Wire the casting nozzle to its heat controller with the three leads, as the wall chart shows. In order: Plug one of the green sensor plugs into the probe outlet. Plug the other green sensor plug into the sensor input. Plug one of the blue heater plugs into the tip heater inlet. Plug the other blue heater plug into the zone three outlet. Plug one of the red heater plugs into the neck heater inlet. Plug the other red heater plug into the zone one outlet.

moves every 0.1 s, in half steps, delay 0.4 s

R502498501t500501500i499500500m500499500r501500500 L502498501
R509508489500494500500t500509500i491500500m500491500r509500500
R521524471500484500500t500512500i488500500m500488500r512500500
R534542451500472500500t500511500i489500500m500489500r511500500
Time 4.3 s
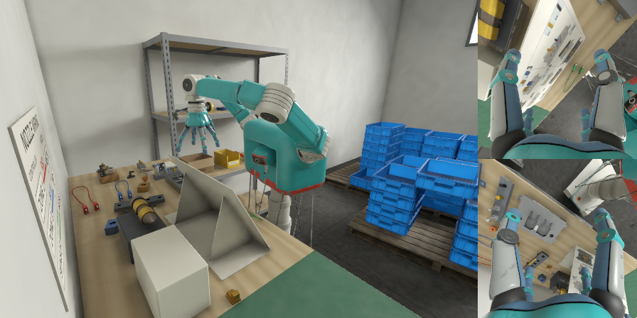C518 R449553540500600500543500410126t500427623i572500623m500572623r428500623e465498612 L462552454500600501458499591126t500573623i573500623m500427623r427500623e525512419

R547556437500464500500t500508499i490500499m500490499r510500499
R553564429500460500500t500506500i489500500m500490500r511500500
R552566427500460500500t500505500i489500500m500489500r511500500
R552566427498460501500t500506500i488500500m500488500r512500500
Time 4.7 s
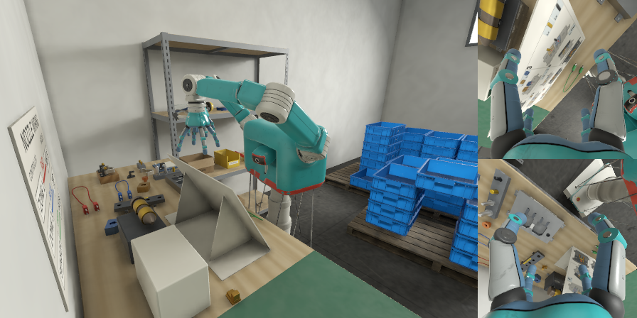C518 R452557536500600500550500413112t500437624i563500624m500563624r437500624e464498609 L462552454500600501458499591126t500573623i573500623m500427623r427500623e525512419

R553566429498458501500t500507500i489500500m500489500r511500500
R553566429500458500500t500508500i489500500m500489500r511500500
R552566427500460500500t500508500i488500500m500488500r512500500e499522399
R552566425500460500500t500508500i488500500m500488500r512500500
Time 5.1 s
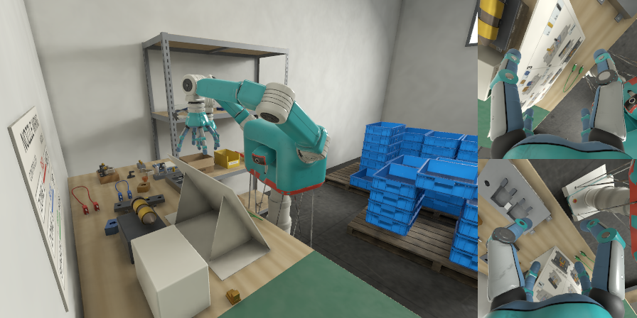C518 R462572521500600501573500431092t500445623i551500623m500551623r449500623e459499593 L462552454500600501458499591126t500573623i573500623m500427623r427500623e525512419

R552566425498458501500t500509500i488500500m500488500r512500500
R550564428498458499500t500512500i492500500m500489500r508500500
R550566426498460501500t500512500i494500500m500494500r506500500
R548564426500460500500t500512500i496500500m500496500r505500500
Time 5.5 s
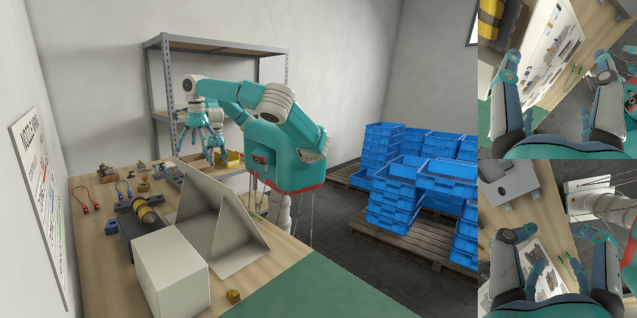C518 R474586505500600501590500457070t500454623i538500624m500538624r462500624e457503573 L462552454500600501458499591126t500573623i573500623m500427623r427500623e525512419

R548562426500460500500t500506498i489500497m500490497r511500497 L502496499
R540554437498466501500t500519492i471500485m500471485r529500485
R534544449498472501500t500504499i494500498m500494498r506500498e513558449
R522526469498482501500t500513496i486500493m500486493r514500493e502548470
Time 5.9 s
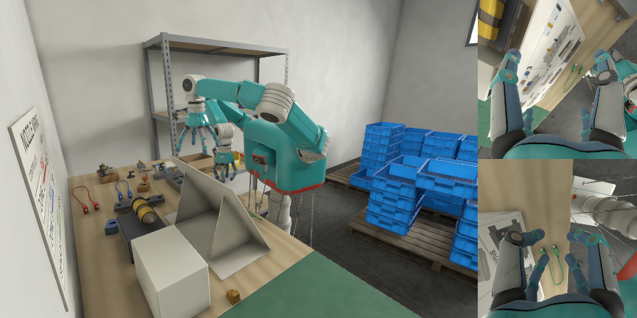C518 R484601489500600500599500486046t500468623i528500624m500527624r472500624e459513551 L462552454500600501458500591126t500573623i573500623m500427623r427500623e525512419

R509508487t500494504i516500507m500516507r484500507
Rt500494503
R501496502500500500500
hold
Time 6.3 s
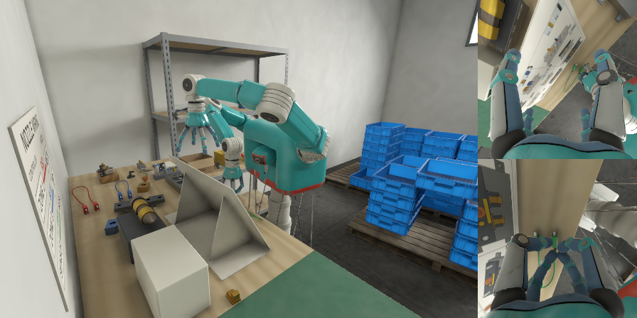C518 R493613476500600500599500510017t500480620i511500617m500511617r489500617e463525536 L462552453500600501458499591126t500573623i573500623m500427623r427500623e525512419

hold
hold
hold
hold
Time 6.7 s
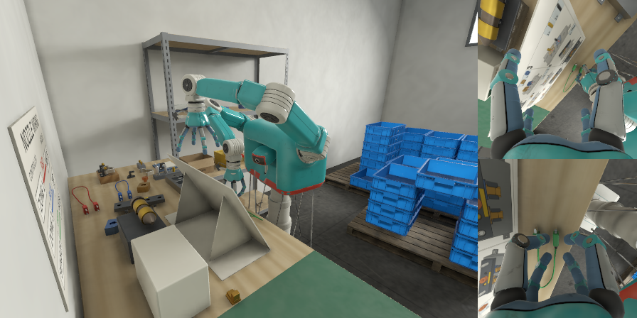C518 R493613476500600500599500512034t500475623i523500623m500523623r477500623e463528534 L462552453500600501458499591126t500573623i573500623m500427623r427500623e525512419

R502496501
R502494501
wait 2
R500502500t500501500i499500500m500499500r501500500
R498524499t500503499i496500499m500496499r504500499
R496546499t500509497i487500495m500487495r513500495e491538490
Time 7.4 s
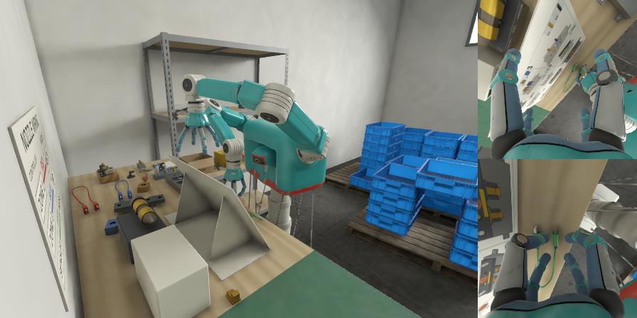C518 R493613476500600500599500512036t500475623i525500623m500525623r475500623e463528535 L462552453500600501458499591126t500573623i573500623m500427623r427500623e525512419

R498550499t500503499i495500498m500495498r505500498e491542490
R500542500t500508497i489500495m500489495r511500495
R502522501t500496502i506500503m500507503r494500503
R502506501r493500503
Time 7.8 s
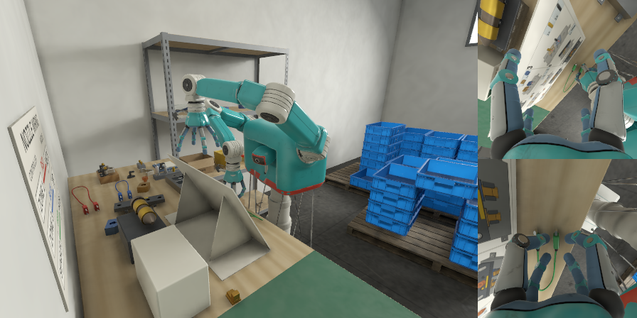C518 R492616475500600500599500512033t500476623i523500623m500523623r477500623e463529534 L462552453500600501458499591126t500573623i573500623m500427623r427500623e525512419

Rm500510504r491500504
Rt500502501i499500502m500499502r500500502
Rt500505500i496500500m500496500r504500500
Rt500505500i495500500m500494500r506500500
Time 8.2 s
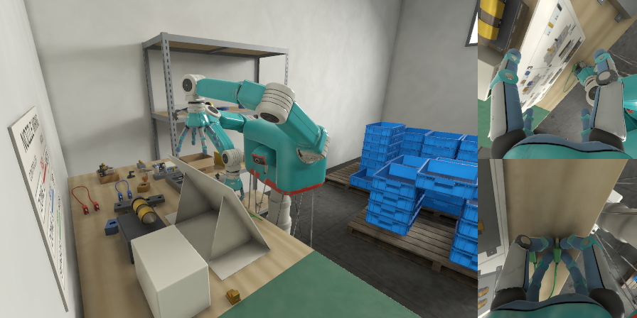C518 R492624475500600500599500512024t500481622i517500621m500518621r482500621e462536532 L462552453500600501458499591126t500573623i573500623m500427623r427500623e525512419

Rt500501500i497500499m500497499r503500499
Rt500509495i486500493m500485493r514500493
Rt500502500i498500500m500497500r503500500
Rt500509496i488500494m500487494r513500494
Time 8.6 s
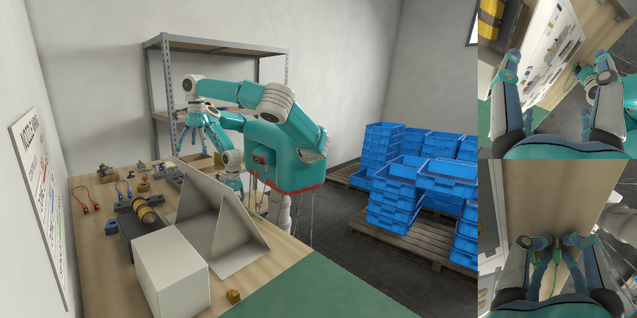C518 R492624475500600500599500512026t500481623i519500623m500520624r480500624e462536532 L462552453500600501458499591126t500573623i573500623m500427623r427500623e525512419

Rt500515492i478500486m500476485r525500485
Rt500520486i471500478m500469476r531500476
R500496500t500515490i478500484m500475482r527500481
Rt500508495i485500490m500478486r523500485
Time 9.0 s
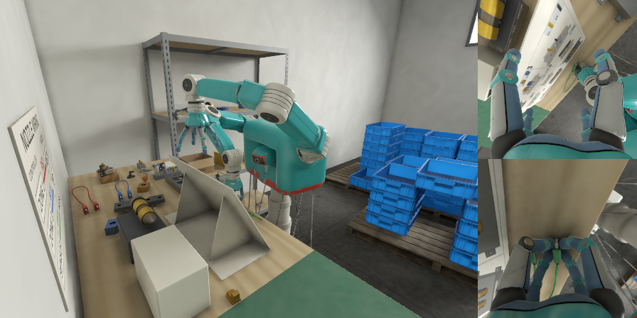C518 R492624475500600500599500512017t500485622i514500622m500516623r484500623e462536532 L462552453500600501458499591126t500573623i573500623m500427623r427500623e525512419

Rt500502500i493500496m500486492r515500492
Rt500501500i494501497m499487493r514501493
Ri495501498m499488494r513501493
R502496501t500501499i496501498m499489494r512501493
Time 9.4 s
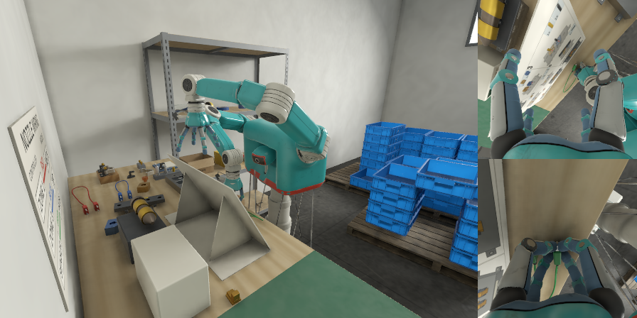C518 R492624475500600500599500512009t500491619i509500619m500514622r486500622e462536532 L462552453500600501458499591126t500573623i573500623m500427623r427500623e525512419

R502490501t500500499i497501499m499491495r511501495
R502480501t500499500i498501499m499492496r509501495
R502468501i498501499m499491495r510501495
R502460501t500501499i496501498m499489494r512501493
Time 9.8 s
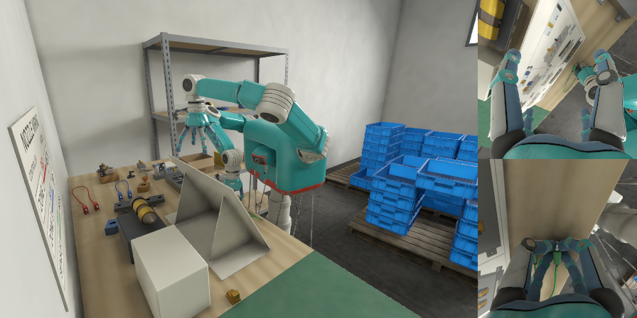C518 R492624475500600500599500512011t500490620i510500620m500514622r485500622e462536532 L462552453500600501458499591126t500573623i573500623m500427623r427500623e525512419

R500470500t500503499i495501498m498488494r514501493
Ri494501497m498487493r514501492
Rt500504498i493502496m498486492r516502491
R502498501t500503499i494502497m498486493r515502492
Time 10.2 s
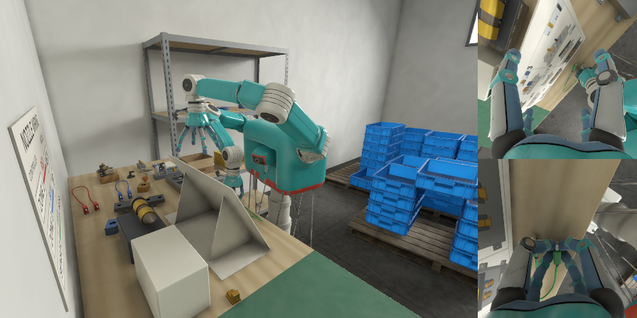C518 R492619475500600500599500512012t500488620i510500620m500514622r485500622e462534533 L462552453500600501458499591126t500573623i573500623m500427623r427500623e525512419

R499496504t500502500i495502498m498488494r514502493
R485486519t500501500i496502499m498488494r514502493
R465474537i497502499m498488494r512502494
R445462555t499500500i498502499m498491496r510502495
